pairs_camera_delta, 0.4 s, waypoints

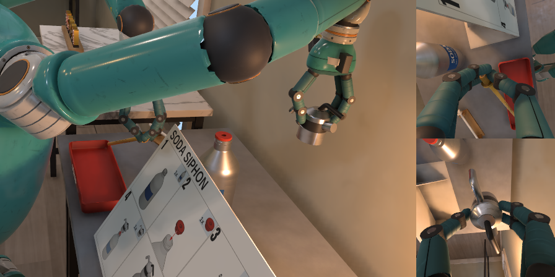R 202 -41 820, -14 88 45, 94 -2 33, 42, tips 0 -30 145, 12 28 146, -12 29 146. L -136 -7 943, 5 97 23, -100 7 -7, 0, tips 0 10 145, 12 1 143, -12 -12 148. Base. Camera 646, 15 -88 -46

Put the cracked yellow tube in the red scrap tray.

R: position x=+0 y=-1 z=-1 rotation rx=+0.0 ry=+0.0 rz=+0.0 grip=-15 thumb thumb_x=+0 thumb_y=+27 thumb_z=-10 index index_x=+0 index_y=-22 index_z=-7 middle middle_x=+0 middle_y=-23 middle_z=-7 | L: position x=-100 y=+79 z=+61 rotation rx=+20.2 ry=+2.2 rz=+19.0 thumb thumb_x=+0 thumb_y=-12 thumb_z=-5 index index_x=+0 index_y=+3 index_z=-1 middle middle_x=+0 middle_y=+21 middle_z=-10
